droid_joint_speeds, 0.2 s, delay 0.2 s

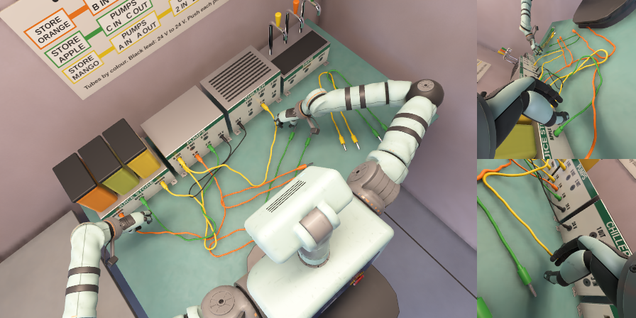R joints 39 93 -46 125 82 -41 20, 442 -298 55, 8 -7 -99, 75 66 1, 20, tips 12 23 104, 18 55 105, 4 56 105. L joints 70 94 -64 106 151 -71 -54, 453 302 148, 12 -1 -99, 0 100 -1, 20, tips 12 -23 105, 18 -55 105, 3 -56 105. Torso joints 211. Base. Camera 47 120 1104, 36 -17 -92, -64 -76 -10

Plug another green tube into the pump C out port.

[-0.23, 0.03, 0.11, 0.30, -0.61, -0.34, 1.10, 0.75, 0.000, 0.000, 0.000, 0.000, 0.000, 0.000, 0.000, 0.000, 0.000, 0.00, 0.00, 0.00, 0.00, 0.00, 0.00, 0.00, 0.76, 0.000, 0.000, 0.000, 0.000, 0.000, 0.000, 0.000, 0.000, 0.000, 0.000, 0.000, 0.000, 0.00]
